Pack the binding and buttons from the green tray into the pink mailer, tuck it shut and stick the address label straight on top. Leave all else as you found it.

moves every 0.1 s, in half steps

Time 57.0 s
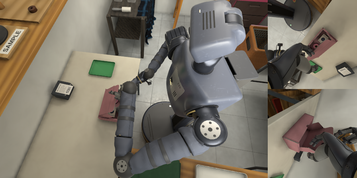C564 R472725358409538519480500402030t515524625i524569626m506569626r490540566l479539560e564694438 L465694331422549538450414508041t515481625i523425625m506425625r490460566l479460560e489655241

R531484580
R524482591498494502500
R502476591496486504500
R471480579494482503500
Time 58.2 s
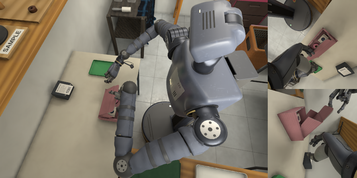C564 R444728378425564481499471404030t515524625i524569626m506569626r490540566l479539560e538678451 L465694332422549538450414508042t515481625i524424626m506425625r490460566l479460560e489655241

R449524438488496448500e397512464
R448518424490494445500e389514449 Li500498500
R452512412492494445500
R456512405494496447500
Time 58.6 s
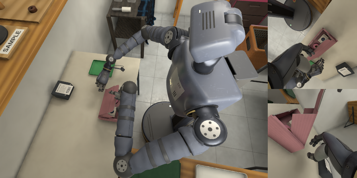C564 R433735360461588471489464407030t515524625i524569626m506569626r490540566l479539560e514681440 L465694332422549538450414508041t515481625i524425626m506425625r490460566l479460560e489655241

R468518406497496451500
R480524413499498458500
R493528437501500470500 Li500498499
R506526466502500486500
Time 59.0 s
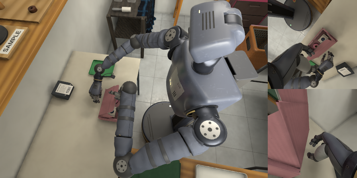C564 R429741342491595470480469407030t515524625i524569626m506569626r490540566l479539560e498684423 L465694331422549538450414508041t515481625i524425626m506425625r490460566l479460560e489655241

R507516489498500496500
R504506498 Li500498500
R502500500500500500500
hold
